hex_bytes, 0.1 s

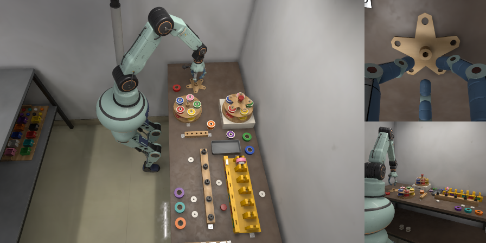R 101 1209 1136, -1 100 -1, 31 1 95, 36, tips 0 -26 147, 22 13 146, -22 13 146. Base. Camera 1290, 0 84 54, 100 0 0

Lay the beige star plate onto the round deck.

801800898800800800BF1800800800800800800800800800800800800
